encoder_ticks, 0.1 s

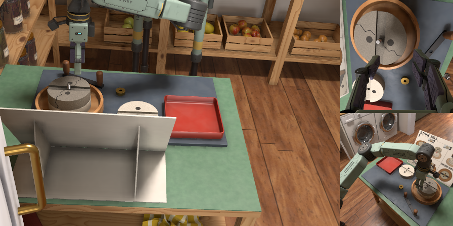R joints -24 107 74 88 77 102 4, 730 -211 158, 9 -3 -100, -94 -32 -7, 63. Torso joints 521. Camera 1773 158 886, -77 -5 -64, -14 99 10
1779,3269,2893,3045,2922,3209,2089,63,521

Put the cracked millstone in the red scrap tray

1811,3263,2915,2997,2927,3229,2183,63,521
